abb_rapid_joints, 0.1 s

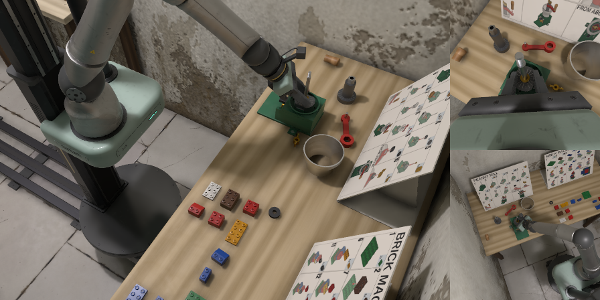R joints -25 25 10 116 67 -7 114, 544 319 879, 58 32 -75, 49 -87 0, 34. Torso joints 427. Camera 787 -477 1765, -32 48 -82, 86 51 -3
MoveAbsJ [-25.0,25.4,10.0,116.3,66.8,-7.0,113.8], vmax, fine, tool0;
g_MoveTo 33.7;
Set_torso [426.5];

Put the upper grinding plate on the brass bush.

MoveAbsJ [-28.8,22.9,6.3,117.8,71.0,-5.7,111.1], vmax, fine, tool0;
